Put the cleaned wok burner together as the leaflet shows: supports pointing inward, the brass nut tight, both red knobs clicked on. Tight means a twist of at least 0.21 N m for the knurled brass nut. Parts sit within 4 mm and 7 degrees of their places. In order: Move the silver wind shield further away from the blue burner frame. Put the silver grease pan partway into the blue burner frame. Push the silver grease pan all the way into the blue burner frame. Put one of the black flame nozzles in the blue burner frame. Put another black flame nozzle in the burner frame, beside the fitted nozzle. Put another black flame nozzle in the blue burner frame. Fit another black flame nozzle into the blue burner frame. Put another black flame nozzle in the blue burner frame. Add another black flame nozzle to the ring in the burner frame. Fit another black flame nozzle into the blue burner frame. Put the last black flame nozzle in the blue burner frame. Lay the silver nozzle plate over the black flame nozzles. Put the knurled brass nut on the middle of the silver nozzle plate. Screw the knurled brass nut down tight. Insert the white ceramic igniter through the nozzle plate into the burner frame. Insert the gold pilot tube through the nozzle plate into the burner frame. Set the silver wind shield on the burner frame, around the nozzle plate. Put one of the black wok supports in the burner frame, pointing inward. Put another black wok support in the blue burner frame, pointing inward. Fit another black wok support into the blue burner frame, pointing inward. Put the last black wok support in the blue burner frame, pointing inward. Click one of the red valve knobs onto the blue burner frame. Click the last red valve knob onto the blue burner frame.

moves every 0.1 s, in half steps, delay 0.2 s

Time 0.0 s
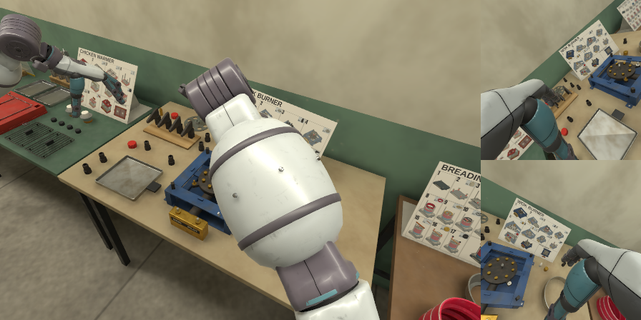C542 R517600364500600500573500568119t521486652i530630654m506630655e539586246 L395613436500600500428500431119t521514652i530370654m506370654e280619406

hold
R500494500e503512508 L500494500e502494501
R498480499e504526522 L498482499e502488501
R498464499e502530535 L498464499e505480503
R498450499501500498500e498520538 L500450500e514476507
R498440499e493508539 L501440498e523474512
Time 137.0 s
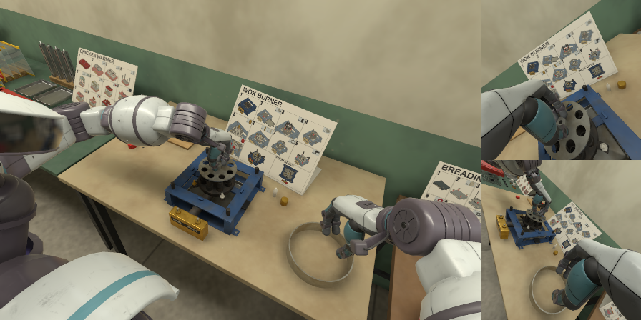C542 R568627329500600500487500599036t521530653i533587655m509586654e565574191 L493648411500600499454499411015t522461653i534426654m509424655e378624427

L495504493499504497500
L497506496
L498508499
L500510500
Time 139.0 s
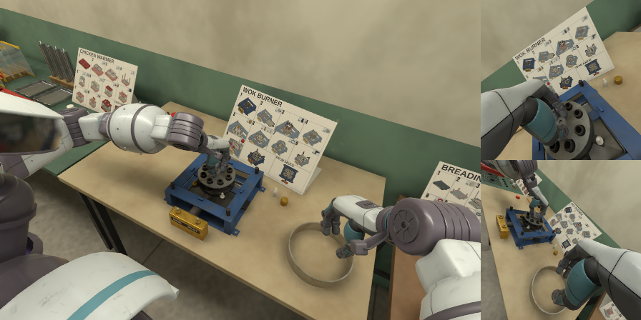C542 R568627329500600500487500599036t521530653i533587655m509586654e565574191 L492654409501600499452499412015t522461653i534426654m509424654e375629425

L498494499503506499500m499512495
L498498499
L498506499
L500510500
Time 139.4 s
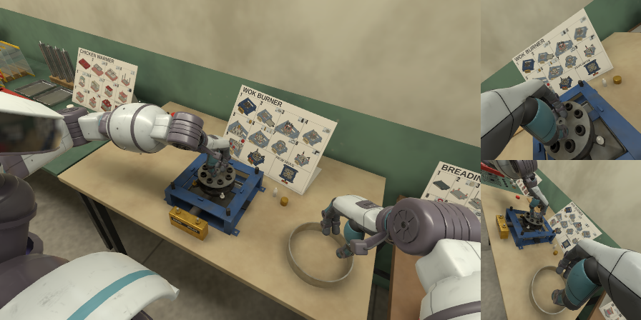C542 R568627329500600500487500599036t521530653i533587655m509586654e565574191 L492654409501600500450500413015t522461653i534426654m508424654e374628426

L500510500
L500510500
L498510499
hold
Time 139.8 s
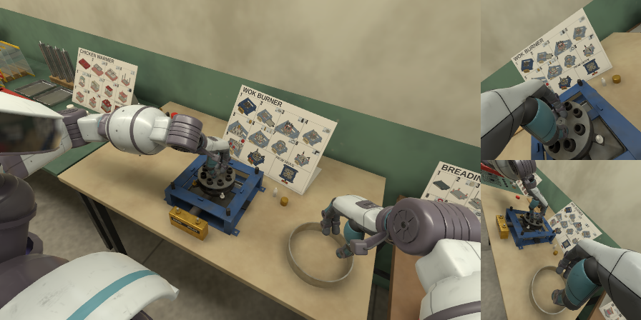C542 R568627329500600500487500599036t521530653i533587655m509586654e565574191 L492656409501600500450500413015t522460653i534426654m508424655e374629425

hold
L502502501
hold
hold
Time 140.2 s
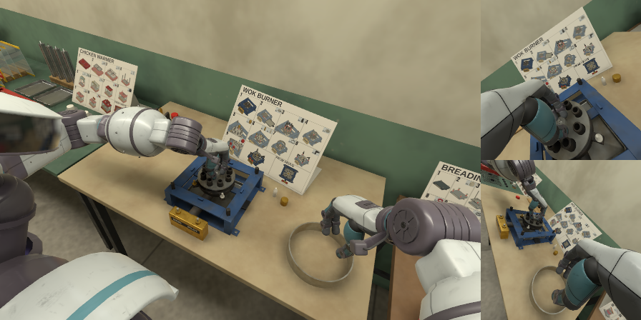C542 R568627329500600500487500599036t521530653i533587655m509586654e565574191 L492657409501600500450501413014t522460653i534426654m508424654e373630425

hold
R498500517500504500500t500497500i500503500m500503500 Lt499490497i499504499m501507497
R496500538500508500500t500495500i500505500m500505500 Lt500499500i500501500m500501500
R492502563500512500500 Lt500501500i500499500m500499500
R489502582500516500500
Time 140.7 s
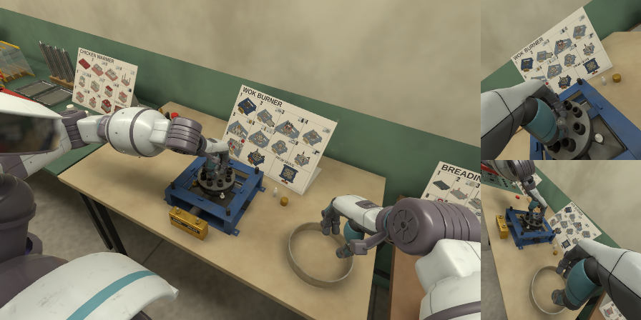C542 R567627330500600500488500599037t521529653i533587655m509586654e565575192 L492657409501600500450501413015t522460653i534426654m508424655e373630425

R485502598500518500500 Lt500500499i500499500m500499500
R485502607501520498500 Lt500501500i500499500m500498500
R485510612501522498500 Lt500504500i500495500m500494500
R485520612501522498500 L499498502t500509500i500489500m501489500
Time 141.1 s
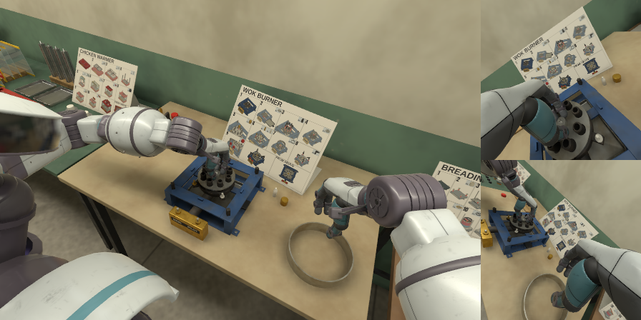C542 R565627345499600499499501600046t521525653i533591655m509591654e575585207 L492657409501600500450501413018t522462653i535425655m507424655e373630425

R486536605501522498500e532570620 L495486502t499511500i499489500m502486500
R485552598501522498500 L487470504t499512500i499494500m502487500
R487568586501522498500 L466454505500506500500t499511500m502491500
R485580576501522498500 L444442507500510500500m500500501e442464508
